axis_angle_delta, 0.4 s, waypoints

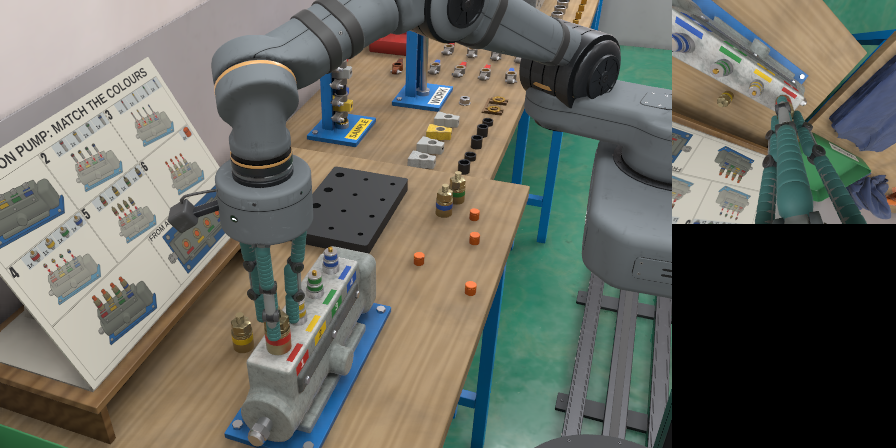R 488 359 938, 1 0 -100, -97 26 -1, 26. Base. Camera 182 950 1512, 30 -78 -56, -94 -34 -3

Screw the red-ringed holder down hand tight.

position: -0.1 0.0 0.0; rotation: 0.00 0.00 -1.00 1.0; gripper: 3.7
base: 0.0 0.0 0.0
